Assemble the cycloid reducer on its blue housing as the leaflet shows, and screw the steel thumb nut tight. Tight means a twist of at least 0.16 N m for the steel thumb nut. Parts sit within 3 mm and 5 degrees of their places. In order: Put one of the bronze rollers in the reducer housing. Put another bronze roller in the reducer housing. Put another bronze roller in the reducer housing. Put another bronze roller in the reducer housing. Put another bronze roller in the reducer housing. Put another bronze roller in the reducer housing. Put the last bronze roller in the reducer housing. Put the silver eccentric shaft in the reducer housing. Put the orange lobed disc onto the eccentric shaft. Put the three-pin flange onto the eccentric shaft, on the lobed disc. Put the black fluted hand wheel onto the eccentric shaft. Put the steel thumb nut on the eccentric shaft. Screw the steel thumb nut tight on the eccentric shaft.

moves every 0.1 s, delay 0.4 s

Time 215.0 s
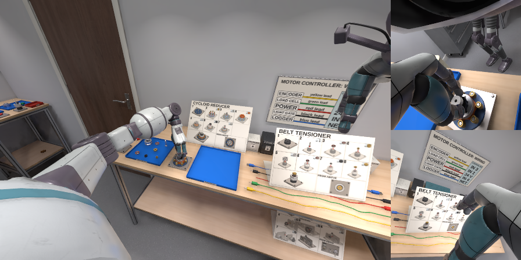C531 R600547342500600499566501575119t521487652i530630654m506630655e635558245 L478649425502600497458503591017t522461653i534424655m509424654e411589360

L500500501500495500500t499497499i500503499m500502499
L499500500500485500500t500501500i500499500m500500499
L499500500500473500500m500499500e471497489
L498500500500459500500
L498500499500450499500t501501500i500499500m500499500
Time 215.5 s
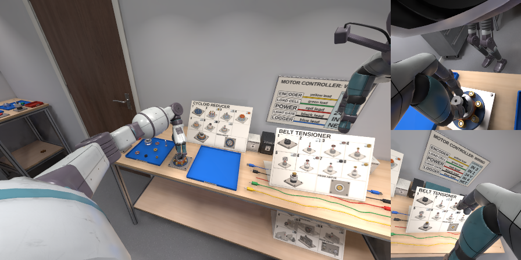C531 R600547342500600499566501575119t521487652i530630654m506630655e635558245 L478649425501600497459503591017t522461653i534424655m509424654e413589361

L498499499500447498500t501502500i500498500m500498500e437478471
L499499499501447498500t500506500i499494500m500495500
L499499499501450498500t499506500i499491499m500492500
L500499499501456498500m500493500
L501499499501461498500i500497499m500497500
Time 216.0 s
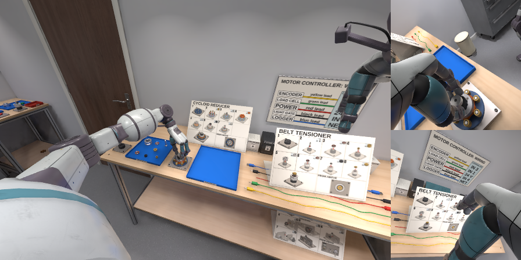C531 R600546342500600499566501575119t521487652i530630654m506630655e635558245 L478649424501600498414502551021t522463653i534421655m509421654e397587354

L501499499501465498500i500501500
L501500498501469498500m500501500
L501500498501472498500
L501500498501474499500
L500500499501475499500
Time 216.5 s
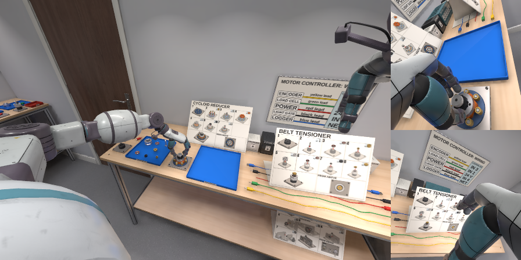C531 R600546342500600499566501575119t521487652i530630654m506630655e635558245 L477649424501600500403501475036t522469653i533413654m509414654e375569344

L501500499500474500500
L501500499500473500500
L501500499501472500500
L501500499501472500500
L502500500501469500500
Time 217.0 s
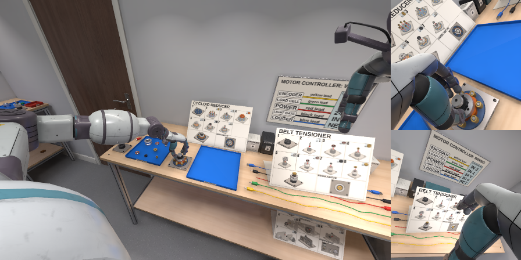C531 R600546342500600499566501575119t521487652i530630654m506630655e635558245 L477649424502600501425502434035t522469653i533415655m509414654e370557343

L501500500500461500500
L501500500500453501500
L502500500501448501500
L502501500500447502500
L502500500500452502500
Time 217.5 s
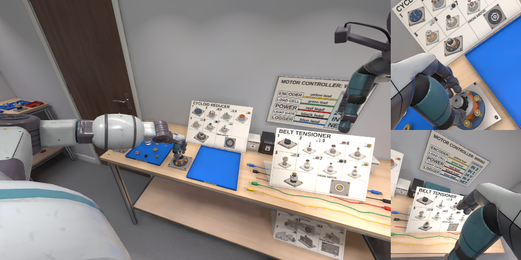C531 R600546342500600499566501575119t521487652i530630654m506630655e635558245 L478649424501600502467502406035t522469653i533415655m509414654e371560343

L502500500500459502500
L502500499500473503500
L502501498500487503500
hold
hold
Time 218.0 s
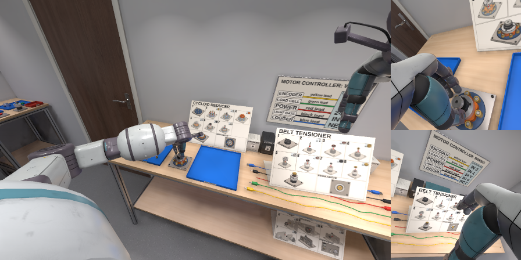C531 R600546342500600499566501575119t521487652i530630654m506630655e635558245 L478648424500600502549502413035t522469653i533415655m509414654e386590345

hold
L500500500t500498500i500502500m500502500
Lt500495500i500505500m500505500
hold
Lt500496500i500505500m500505500
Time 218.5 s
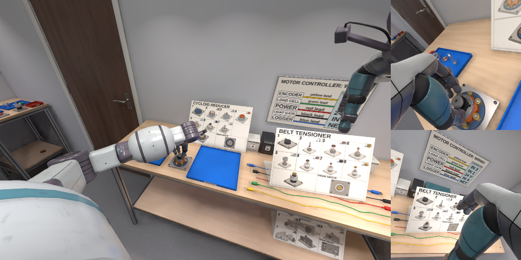C531 R600546342500600499566501575119t521487652i530630654m506630655e635558245 L478648424498600503564504423035t522469653i533415655m509414654e395599347

Lt500496500i500505500m500505500
Lt500496500i500505500m500505500
Lt500496500i500505500m500505500
Lt500501500i501500500m500505500
Lt500497499i500502499m500501499
Lt500492498i499504498m500502498
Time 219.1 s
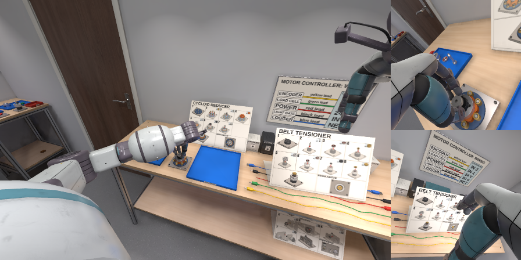C531 R600546342500600499566501575119t521487652i530630654m506630655e635558245 L478648424497600503564504423023t522464653i533421655m509421654e395599347

L500500500500503499500t501489497i499506498m499503498
L500500500500514500500t500493498i499504499m499503499
L499500500500527500500e469469495
L498500500500540500500
L498499500500549499500t501492498i499505499
L498500500499553499500t501490498m500503499
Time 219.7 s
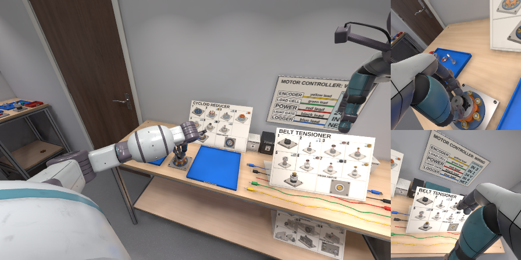C531 R600546342500600499566501575119t521487652i530630654m506630655e635558245 L478648424498600502561503421018t522462653i534423654m509424654e394598347

L499500500499553499500t500490498
L499500500499547498500i499506498e477435496
L499500500500538498500
L498500501500531498500
L499500501499529498500
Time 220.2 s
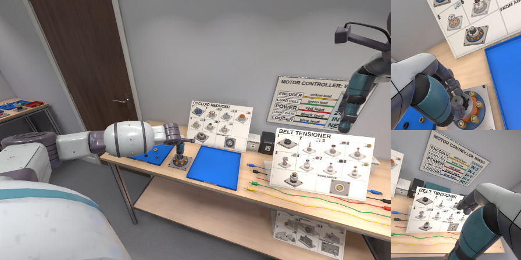C531 R600546342500600499566501575119t521487652i530630654m506630655e635558245 L478649424498600503491502400017t523461653i533423655m508424654e376576344

L499500501499528498500
L499500501499527499500
L499500501500526499500
L499500501500525500500
L499500501500525500500
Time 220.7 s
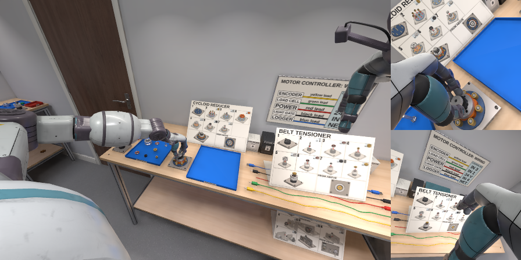C531 R600546342500600499566501575119t521487652i530630654m506630655e635558245 L478649424501600502434502425017t522461653i533423655m508424654e370557342

L500500501499527500500t499492497
L500500501499530499500
L500500501499524499500
hold
hold
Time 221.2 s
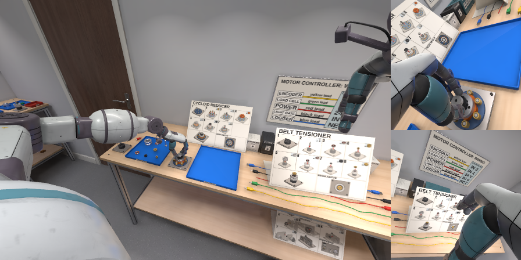C531 R600546342500600499566501575119t521487652i530630654m506630655e635558245 L477649424502600502408502461017t523461653i533423655m508424654e371559343

Lt497491498
hold
Lt498494499i500504499m500502499
L500499500500499500500t500499500i500501500m500501500
L500499500500496500500t500501500i500499500m500499500
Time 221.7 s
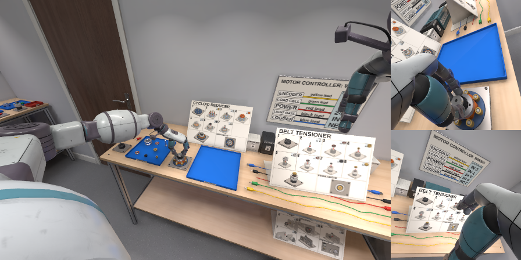C531 R600546342500600499566501575119t521487652i530630654m506630655e635558245 L478649424503600500401503486017t523461653i533423655m508425654e374569344

L500500499500488500500
L500500499500481500500t500501500i500499500m500499500
L499500499500477500500i500499500m500499500
L500500499500475500500t500504500i500496500m500496500
L500500499500474500500t499507500i500493500m500491500
L501499499500475500500t499506500
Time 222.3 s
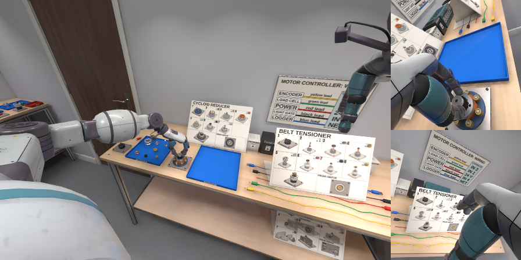C531 R600546342500600499566501575119t521487652i530630654m506630655e635558245 L478649424503600500402503478020t523463653i534422655m508424654e374567344

L500500499501478500500t499503500i500497500m501495500
L500500499501487500500
L500500500501495500500t499500500
hold
hold
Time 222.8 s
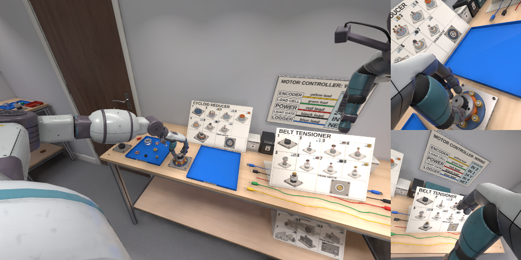C531 R600546342500600499566501575119t521487652i530630654m506630655e635558245 L477649424502600501420502440033t523469653i534415655m508416654e370557343

hold
Lt500496500i500505500m500503500
Lt500495500i500506500m500505500
Li500506500m500505500
Lt500496500i500506500m500505500
Lt500496500i500506500m500505500
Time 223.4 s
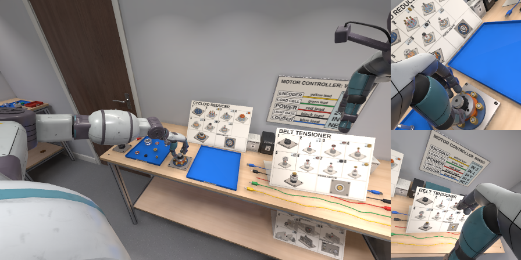C531 R600546342500600499566501575119t521487652i530630654m506630655e635558245 L477649424502600502428503431035t522469653i534414655m509415654e370555342

Li500504500m500505500
Lt500499500i500501499m500505500
Lt500501500m500502500
L500500499500502500500t501488497i499509498m500505498
L500500499500506500500t502478493i498514496m499509495
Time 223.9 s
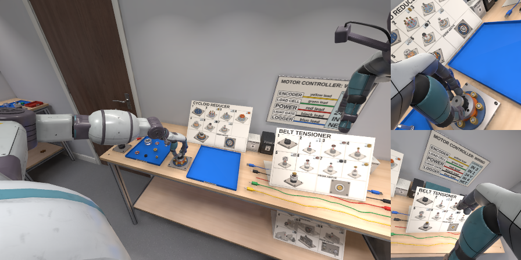C531 R600546342500600499566501575119t521487652i530630654m506630655e635558245 L477648424502600502428503431021t522463653i534422655m509422654e370556342

L500500500500510500500t502475492i497515496m499511495
L500500500500514500500t502474490i497516494m499512494
L500500500500517500500t501479493i497514495m500509496
L500500500499518500500
L500500500499518500500
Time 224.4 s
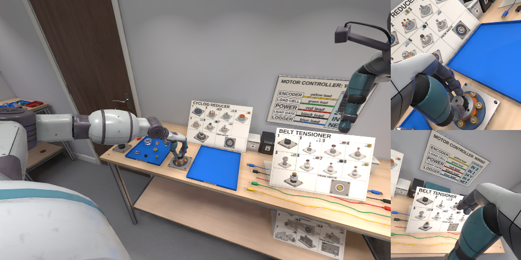C531 R600546342500600499566501575119t521487652i530630654m506630655e635558245 L477649424502600502424503435016t522461653i535424655m509425654e370556342

L500500500500519500500t500476492i497516495m499509496
L500500499500517500500t500473490i497518494m499510495
L500500499500514500500t500470488i497519493m499511494
L500500499500509500500t499471489i497520493m500511495
L500499499500505500500
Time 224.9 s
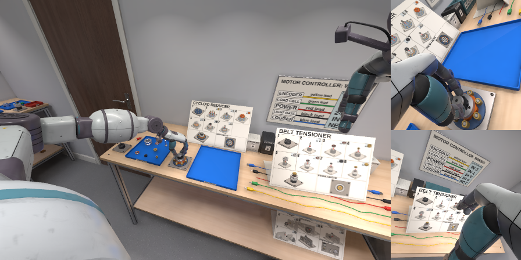C531 R600546342500600499566501575119t521487652i530630654m506630655e635558245 L477649424502600501409502459015t524460653i534423655m509426653e371560343

Lt498471489
hold
hold
hold
Lt498485495i498510497m500506498
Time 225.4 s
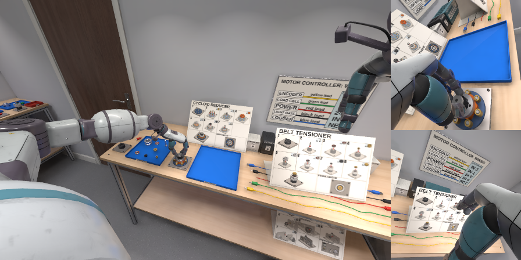C531 R600546342500600499566501575119t521487652i530630654m506630655e635558245 L477649424503600501403503475014t525459653i535424655m508427653e373565344

Lt500501500i500501500m500501500
Li500499500m500499500
hold
Lt499500500i500499500m500499500
L500500500i500499500
Lt499504499i500495499m500495499
Lt498509500i499491499m501490500
Lt497509500i499493499m502488500
L500500500t497505501i499497500m501494501
Lt498501500
